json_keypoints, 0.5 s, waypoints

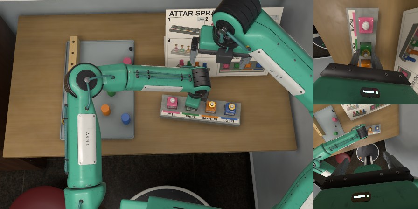R 489 -47 562, 0 1 -100, 0 -100 -1, 110. L 546 -27 82, 0 0 -100, 98 -19 0, 35. Base. Camera 101 60 1344, 32 3 -95, 11 -99 0
{"right": {"points": [488.9, -47.6, 681.5, 489.3, 18.2, 562.0, 489.2, -111.8, 561.1]}, "left": {"points": [546.2, -27.8, 202.4, 573.0, -32.4, 82.3, 518.7, -22.1, 82.5]}, "base": [0.0, 0.0, 0.000]}

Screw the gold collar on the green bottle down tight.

{"right": {"points": [489.3, -47.4, 681.5, 489.7, 18.4, 561.9, 489.6, -111.6, 561.1]}, "left": {"points": [546.1, -28.1, 201.5, 562.3, -32.5, 81.4, 529.5, -22.3, 81.5]}}
